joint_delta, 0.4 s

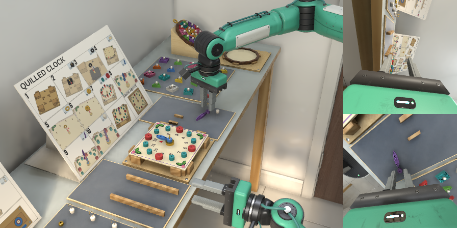R joints 83 43 -89 98 84 -87 -13, 602 -217 36, 0 0 -100, 93 -36 0, 22. L joints -10 33 -36 137 -56 -52 158, 476 188 60, 100 1 1, -1 0 100, 44. Torso joints 546. Base. Camera 207 874 768, 36 -75 -55, -91 -42 -3

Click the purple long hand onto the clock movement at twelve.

R493499487497493517500500 B500500500
